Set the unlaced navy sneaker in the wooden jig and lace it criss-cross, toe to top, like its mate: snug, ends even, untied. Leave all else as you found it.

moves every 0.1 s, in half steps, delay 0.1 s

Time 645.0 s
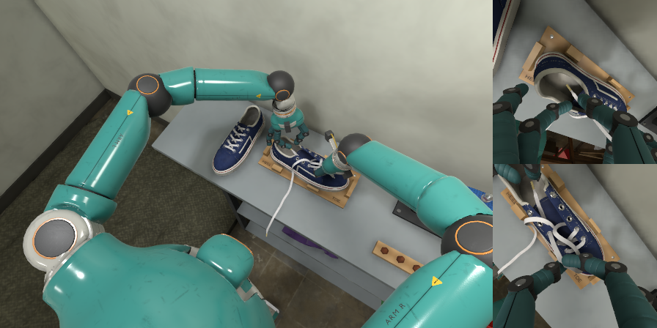C564 R543698334494597525593496537015t500483645i512492634m488537646e567601261 L516698359516598489599484501037t500513645i512428647m488489646e437621348

L497508507505530497500e499502498
L497516507503524498500
L499522503501514497500
L498530501
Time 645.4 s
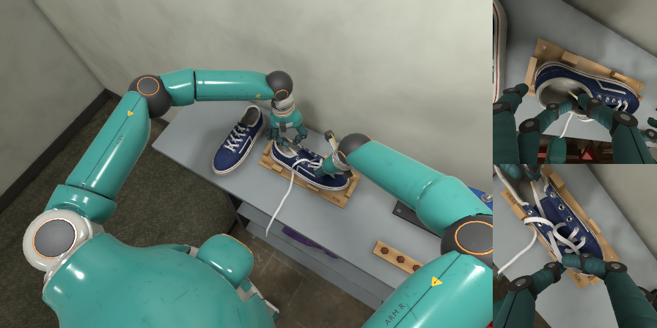C564 R543698334494597525593496537015t500483645i512492634m488537646e567601261 L515701361516598489595482476037t500513645i512428647m488489646e437623347

L500526500500502500500
L500520500
L499516498
L500512500
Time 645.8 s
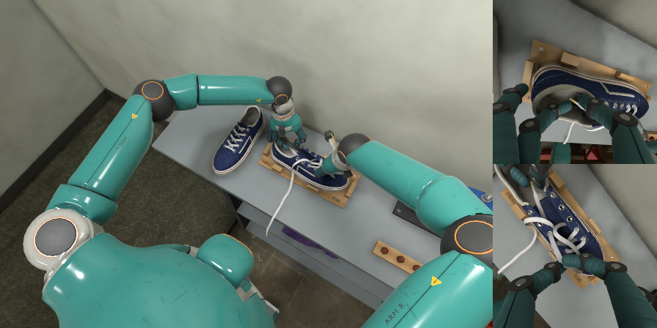C564 R543698334494597525593496537015t500483645i512492634m488537646e567601261 L515706361516598489595482475037t500513645i512428647m488489646e438626347

L500506500
hold
hold
Lt500501501
